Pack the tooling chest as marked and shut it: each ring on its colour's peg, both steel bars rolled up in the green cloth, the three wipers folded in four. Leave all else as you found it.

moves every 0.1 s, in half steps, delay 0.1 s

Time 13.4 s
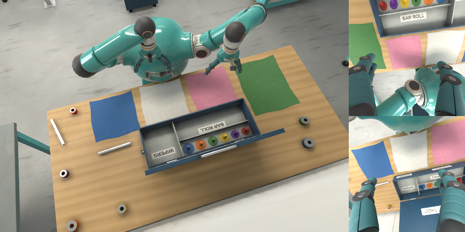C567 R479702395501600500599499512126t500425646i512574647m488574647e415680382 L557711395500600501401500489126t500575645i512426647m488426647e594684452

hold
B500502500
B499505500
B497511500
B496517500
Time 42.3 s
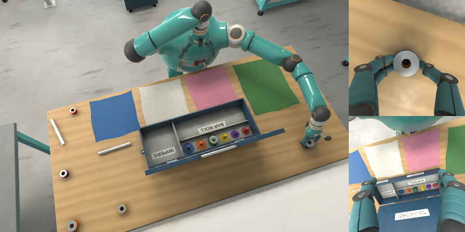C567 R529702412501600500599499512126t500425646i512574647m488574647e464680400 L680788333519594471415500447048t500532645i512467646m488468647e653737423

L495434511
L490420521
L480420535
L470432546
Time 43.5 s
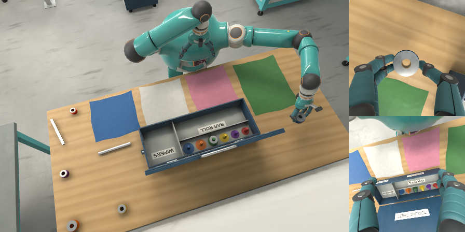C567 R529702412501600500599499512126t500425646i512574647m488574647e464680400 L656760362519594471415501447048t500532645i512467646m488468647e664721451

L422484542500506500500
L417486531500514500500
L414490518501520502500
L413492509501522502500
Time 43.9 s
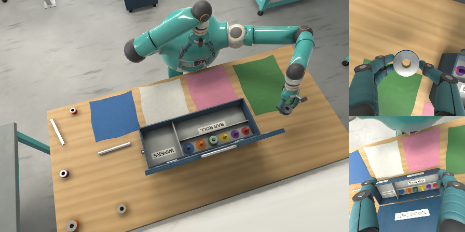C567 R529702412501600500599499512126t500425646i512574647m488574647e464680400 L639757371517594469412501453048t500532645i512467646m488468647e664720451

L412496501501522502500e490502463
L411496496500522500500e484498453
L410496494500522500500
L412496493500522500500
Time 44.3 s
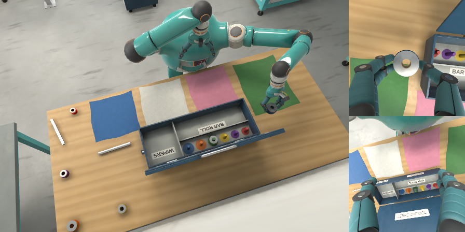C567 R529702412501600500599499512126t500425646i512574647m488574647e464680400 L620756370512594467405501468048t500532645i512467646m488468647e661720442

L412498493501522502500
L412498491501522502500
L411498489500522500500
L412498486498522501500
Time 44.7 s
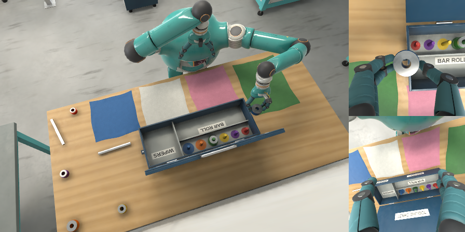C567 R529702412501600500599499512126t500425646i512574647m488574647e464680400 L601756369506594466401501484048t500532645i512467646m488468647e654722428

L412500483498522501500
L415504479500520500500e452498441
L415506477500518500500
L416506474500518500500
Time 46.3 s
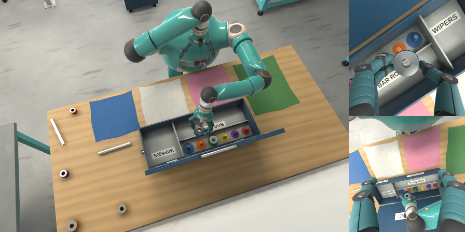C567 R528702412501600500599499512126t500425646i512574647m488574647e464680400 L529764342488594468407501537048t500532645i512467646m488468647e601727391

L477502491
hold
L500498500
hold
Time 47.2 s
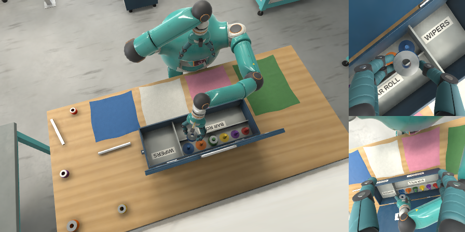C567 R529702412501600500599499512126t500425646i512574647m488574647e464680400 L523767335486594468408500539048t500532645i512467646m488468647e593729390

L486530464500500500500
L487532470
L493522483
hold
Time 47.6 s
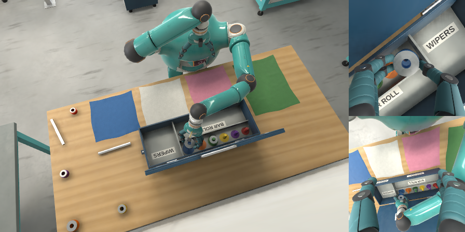C567 R528702412501600500599499512126t500425646i512574647m488574647e464680400 L521773328486594468408500539048t500532645i512467646m488468647e588731390

L500506500
L498512501
L498518501
L500516500
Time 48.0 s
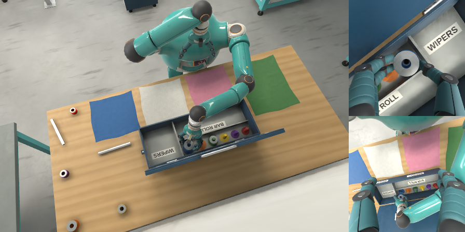C567 R529702412501600500599499512126t500425646i512574647m488574647e464680400 L520776328486594468408500539048t500532645i512467646m488468647e588733390

L501516502
L501516502
L500518500
L500518500
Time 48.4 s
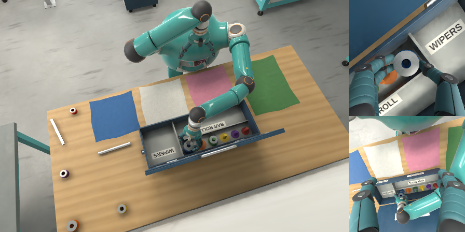C567 R528702412501600500599499512126t500425646i512574647m488574647e464680400 L520780328486594468408500539048t500532645i512467646m488468647e588735390

L500516500
L500514500
L498516501
L498516501
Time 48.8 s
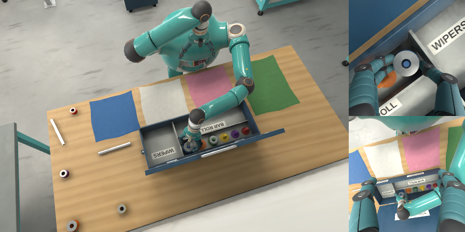C567 R528702412501600500599499512126t500425646i512574647m488574647e464680400 L520784328486594468408500539048t500532645i512467646m488468647e588737390

L500510500
hold
hold
hold
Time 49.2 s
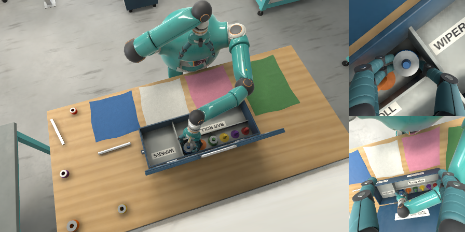C567 R528702412501600500599499512126t500425646i512574647m488574647e464680400 L520786328486594468408500539048t500532645i512467646m488468647e588738390

Lt500492498i500507499m500507499
Lt500501500i500501500m500501500
Lt500501500i500498500m500498500
Lt500502500i500497500m500497500
Lt500503500i500496500m500496500
L500502500
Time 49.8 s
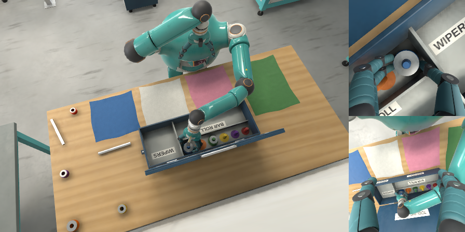C567 R529702412501600500599499512126t500425646i512574647m488574647e464680400 L520786328486594468408500539052t500534645i512465646m488466647e589738390

Li500499500
Lt500502500
Lt500502500i500501500
hold
Lt500502500
L498500501t500502500
hold
L498490501t500503500
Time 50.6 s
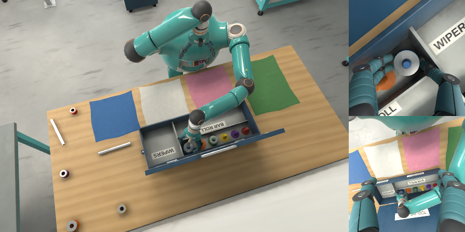C567 R529702412501600500599499512126t500425646i512574647m488574647e464680400 L520786328486594468408500540056t500536645i512463647m488463647e589738390

L498472501
L501446504
L507426510
L513418523
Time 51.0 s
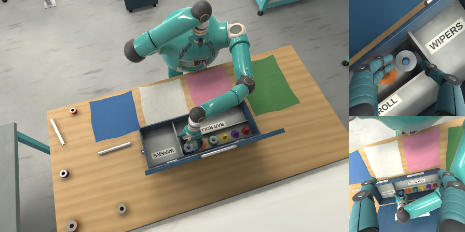C567 R528702412501600500599499512126t500425646i512574647m488574647e464680400 L521776329486594468408500540058t500539645i512463647m488463647e589733390

L520424537t500499500
L529432551
L539440556
L547452557502496499500
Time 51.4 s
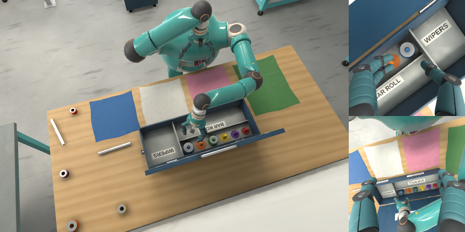C567 R528702412501600500599499512126t500425646i512574647m488574647e464680400 L526761339486594467408500540058t500538645i512463647m488463647e598725391

L559462557504490499500
L567472554506486498500
L573482553506484498500
L575486552507484500500
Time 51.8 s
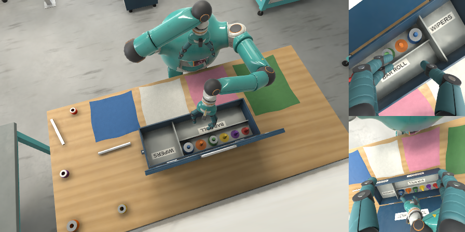C567 R528702412501600500599499512126t500425646i512574647m488574647e464680400 L540754351490594469405500531058t500538645i512463647m488463647e612722395

L576486550507486500500
L573488550506486498500
L575488552506486498500
L575486552506486498500e566474545
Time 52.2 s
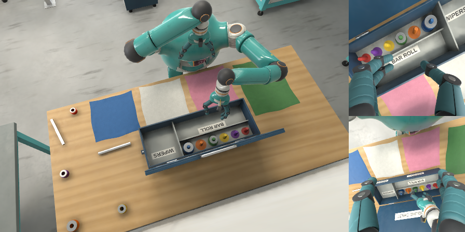C567 R528702412501600500599499512126t500425646i512574647m488574647e464680400 L554751361493595471402499522058t500538645i512463647m488463647e623721400

L575486549506484498500e566468553
L573484550506484498500e561476553
L575486552507486500500e560488554
L575484552507486500500
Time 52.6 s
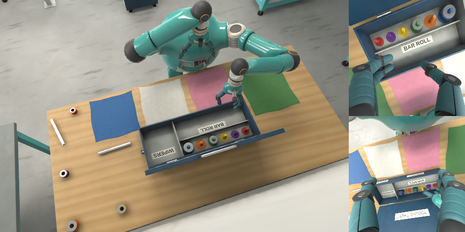C567 R528702412501600500599499512126t500425646i512574647m488574647e464681400 L570748373496596474401499511058t500538645i512463647m488463647e637716411

L573488550506486498500
L575486549506486498500
L576486550506486498500
L575486552506486498500
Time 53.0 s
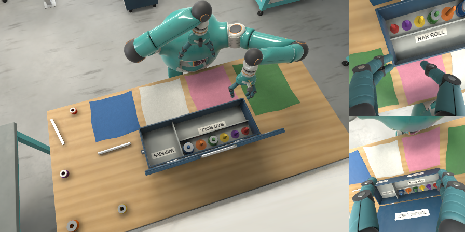C567 R528702412501600500599499512126t500425646i512574647m488574647e464680400 L589745385499598478400499499058t500538645i512463647m488463647e652715428

L572486551506486498500
L567486547506486498500
L552490535504490499500
L532494520503494498500
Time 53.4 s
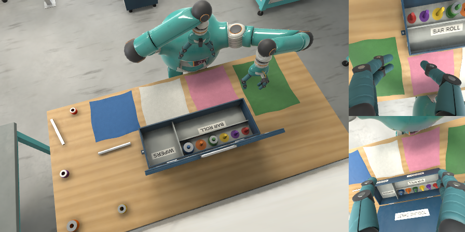C567 R529702412501600500599499512126t500425646i512574647m488574647e464680400 L602742395502598481401500489058t500538645i512463647m488463647e659714443

L513498508
hold
L500500500
hold
R496502498500504500500t500508500i500492500m500492500
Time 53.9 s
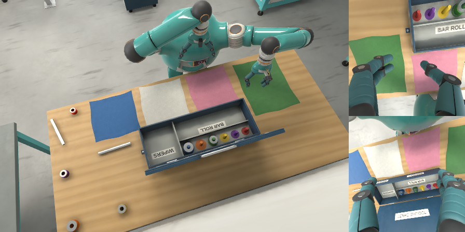C567 R528702412501600500599499512126t500425646i512574647m488574647e464680400 L604742396503598482401501488058t500538645i512463647m488463647e660714444

R489504491502512499500t500512500i500488500m500488500
R480506480502520499500t500511500i500489500m500489500
R470510472503528498500t500509499i500490499m500490499
R465512468503534498500t500507500i500489500m500489500
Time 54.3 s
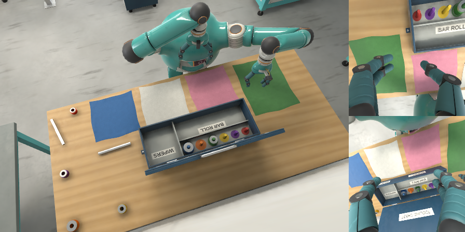C567 R525703409501600501600499501108t500437646i512562647m488562647e459682399 L604742396503598482401501488058t500538645i512463647m488463647e660714444

R464512466503536498500t500506500i500489500m500489500
R465512468504536499500t500506500i500488500m500488500e456510505
R465514468504536499500t500507500i500489500m500489500
R465512468503536498500t500507500i500489500m500489500
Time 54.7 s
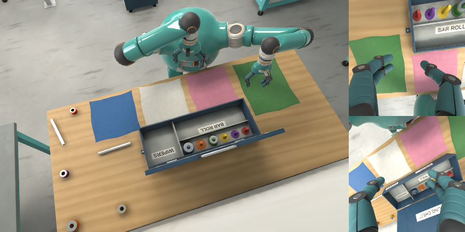C567 R519705403503600503597498477090t500443646i512551647m488551647e452684399 L604742396503598482401501488058t500538645i512463647m488463647e660714444

R464512466503536498500t500508500i500489500m500489500
R464512466503536498500t500508500i500495500m500495500
R465512468503536498500t500509500i500495500m500495500
R465512468503536501500t500509500e464510511
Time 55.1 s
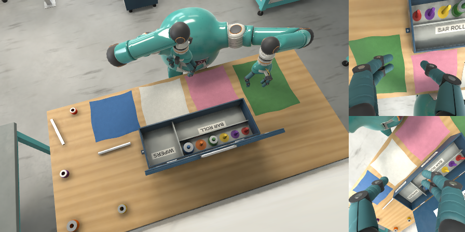C567 R510708395507600505586497449068t500453646i512539647m488539647e441688400 L604742396503598482401501488058t500538645i512463647m488463647e660714444

R463512469503536501500t500504500i500499500m500499500e466508513 Le501494504
R461512470503536498500t500505499i500493499m500493499e463512513
R462514472503536498500t500503500i500499500m500499500
R461514473503536498500t500507499i500495499m500495499
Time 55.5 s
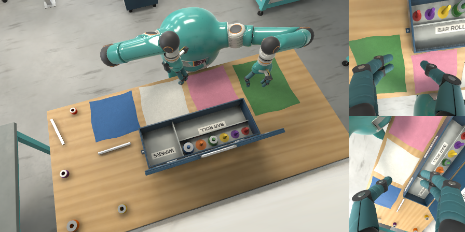C567 R502711388509599506569498427057t500460646i512535646m488535646e434691402 L604742396503598482401501488058t500538645i512463647m488463647e660713445

R462512475503536498500t500502500i500502500m500502500
R459514477503536498500
R459514477503536501500
R458514480502536499500
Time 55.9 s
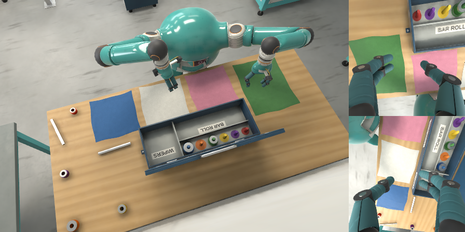C567 R494714383512599506547499412054t500464645i512535646m488535646e427695405 L604742396503598482401501488058t500538645i512463647m488463647e660713445

R459514481501536497500
R458514484499536498500e464510526
R457512485498536497500
R458512487498536497500
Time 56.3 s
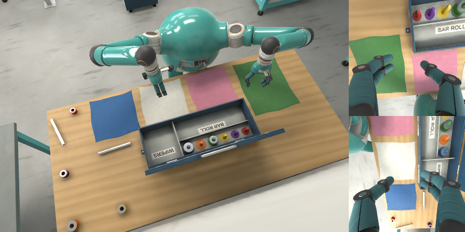C567 R485717379515599502521499402055t500463645i512536646m488536646e419697410 L604742396503598482401501488058t500538645i512463647m488463647e660713445

R456514488498536497500
R456514488498536497500
R456514491498536497500
R457514493501534497500
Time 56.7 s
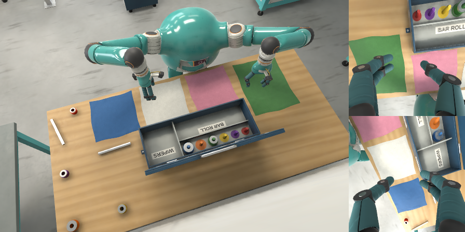C567 R475720376518598496494497400055t500463645i512536646m488536646e412701416 L604742396503598482401501488058t500538645i512463647m488463647e660713445

R454514492499536498500
R454516492498536497500
R453516495498536497500
R453516495499536498500
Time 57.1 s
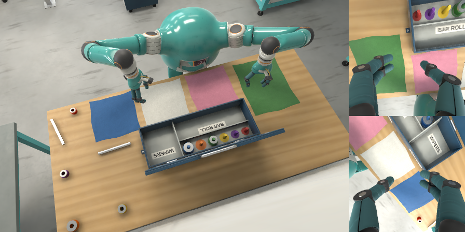C567 R467722374519598491470497405055t500463645i512536646m488536646e407705420 L604742396503598482401501488058t500538645i512463647m488463647e660713445

R453514495499536498500
R466510496499528498500
R484506498
hold
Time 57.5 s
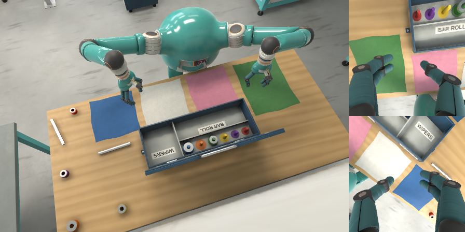C567 R457725373518597486446497416055t500463645i512536646m488536646e402708426 L604742396503598482401501488058t500538645i512463647m488463647e660713445

R500500500500500500500
hold
R490502499499508498500
R472510497499522498500
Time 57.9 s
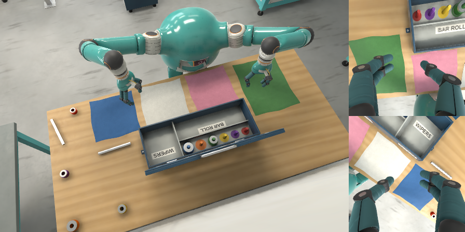C567 R457726373518597485446497416055t500463645i512536646m488536646e402708426 L604742396503598482401501488058t500538645i512463647m488463647e660713445

R457514497499532498500
R453516497498536497500
R454516499499536496500
R454516499499536496500
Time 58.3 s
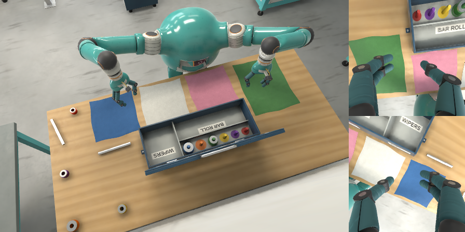C567 R448729372516597480427498431055t500463645i512536646m488536646e399711431 L604742396503598482401501488058t500538645i512463647m488463647e660713445

R454516499498536497500
R454516499497536499500
R451518501497536499500
R443520504497536499500e486524533
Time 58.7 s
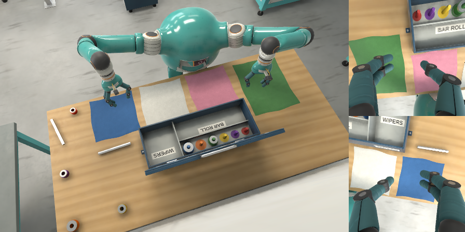C567 R438732371512596476412499453055t500463645i512536646m488536646e396715438 L604742396503598482401501488058t500538645i512463647m488463647e660713445

R437522506497536499500
R437522506496536501500
R438524507497536502500
R438524507497536502500
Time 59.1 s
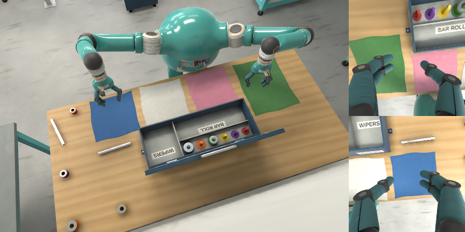C567 R422738372504595470402499482055t500463645i512536646m488536646e393721448 L604742396503598482401501488058t500538645i512463647m488463647e660713445

R437526510497536502500
R438526512496536501500
R438524512496536501500
R438524512497536502500e497518528
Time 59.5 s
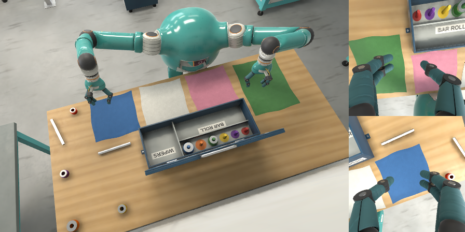C567 R410742374497595468400499506055t500463645i512536646m488536646e392723454 L604742396503598482401501488058t500538645i512463647m488463647e660713445

R437524513497536502500e498520526
R438524512496536501500
R441524512496536501500
R446526512498536501500
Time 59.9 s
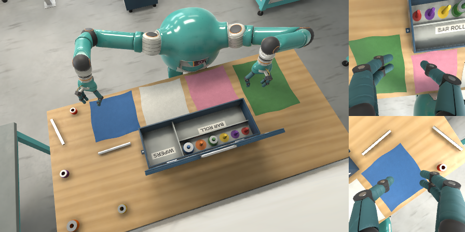C567 R397748377488594467406499533055t500463645i512536646m488536646e391727460 L604742396503598482401501488058t500538645i512463647m488463647e660713445

R447524511498536501500
R449524510497538502500
R447526514497532502500e500510519
R439530516497524502500e501514523
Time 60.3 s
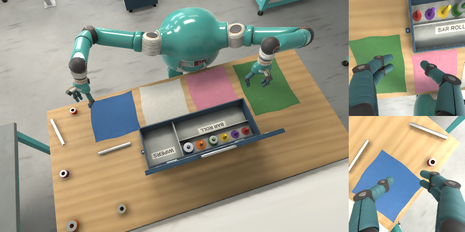C567 R383754379478593471419500559055t500463645i512536646m488536646e391728466 L604742396503598482401501488058t500538645i512463647m488463647e660713445

R431536519497518502500e503512529
R427544524497516502500e504512531
R430546525498514501500e503514527
R428550526499514503500e504512524
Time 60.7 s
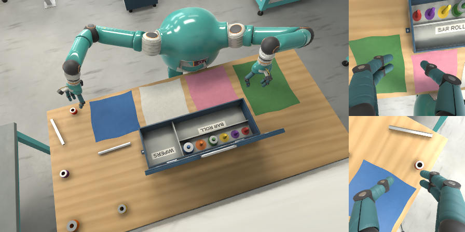C567 R370762383474592471427500568055t500463645i512536646m488536646e392730470 L604742396503598482401501488058t500538645i512463647m488463647e660713445

R439544523498512504500e503510519
R453536519498510504500e503508515
R472520511498508501500
hold
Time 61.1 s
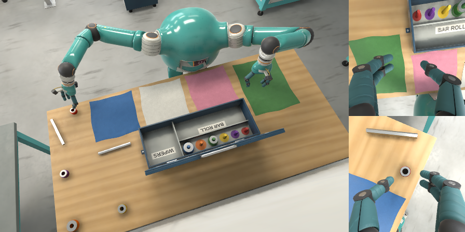C567 R357770388470591473433500574055t500463645i512536646m488536646e392732475 L604742396503598482401501488058t500538645i512463647m488463647e660714445

hold
R500500500
hold
R498510494
R497530485
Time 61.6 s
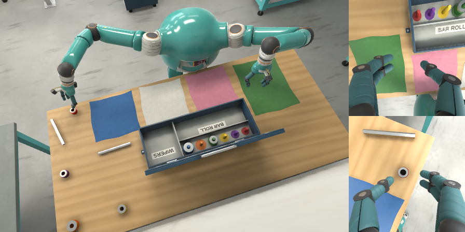C567 R357771388470591473433500575055t500463645i512536646m488536646e392732474 L604742396503598482401501488058t500538645i512463647m488463647e660714444

R497544478
R497548481e497508488
R497548485
R499548491
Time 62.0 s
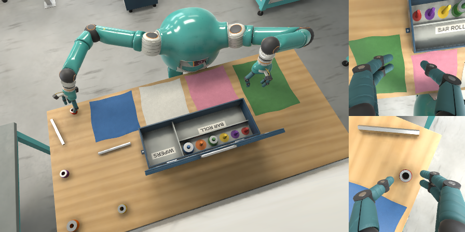C567 R356779384470592473433500575055t500463645i512536646m488536646e392732472 L604742396503598482401501488058t500538645i512463647m488463647e660713445

R501540497
hold
R500504500
hold
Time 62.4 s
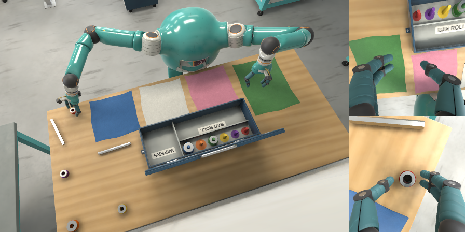C567 R356786383470591473433500575055t500463645i512536646m488536646e392732471 L604742396503598482401501488058t500538645i512463647m488463647e660713445

hold
Rt500505500i500495500m500495500
hold
Rt500505500
Rt500505500i500495500m500495500
Rt500505500i500495500m500495500
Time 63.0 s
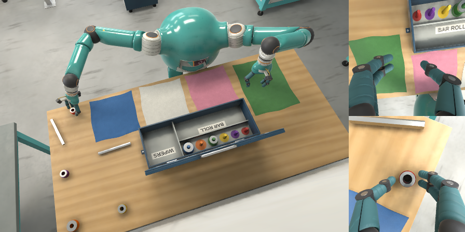C567 R356786383470591473433500575047t500468645i512532646m488532646e392732471 L604742396503598482401501488058t500538645i512463647m488463647e660713445

Rt500505500i500495500m500495500
Rt500505500i500495500m500495500
Rt500505500i500495500m500495500
Rt500505500i500495500m500495500
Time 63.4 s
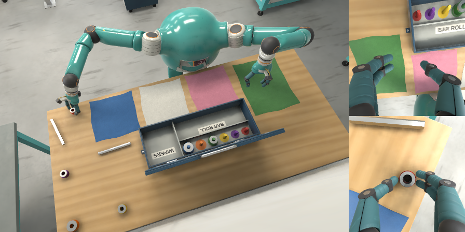C567 R356786383470591473433500575034t500474645i512526646m488526646e392733471 L604742396503598482401501488058t500538645i512463647m488463647e660713445

Rt500505500i500495500m500495500
Rt500501500i500499500m500499500
Rt500505498i500497499m500497499
Rt500510497i500493498m500493498
Rt500514495i500490497m500490497
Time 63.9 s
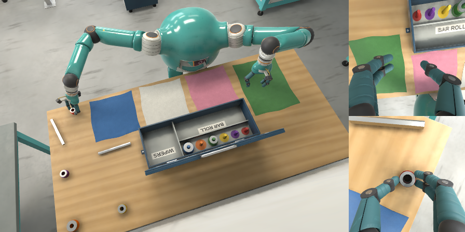C567 R356786383470591473433500575030t500476646i512523647m488523647e392733471 L604742396503598482401501488058t500538645i512463647m488463647e660713445

hold
Ri500489497m500489497
Rt500510497i500491498m500491498
Rt500508498i500492498m500492498
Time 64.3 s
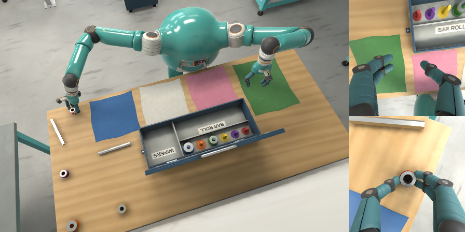C567 R356786383470591473433500575027t500478645i512523646m488522646e392732471 L604742396503598482401501488058t500538645i512463647m488463647e660713445

Rm500493498
R500490500i500493498
R500472500t500509497
R506450498e499498496
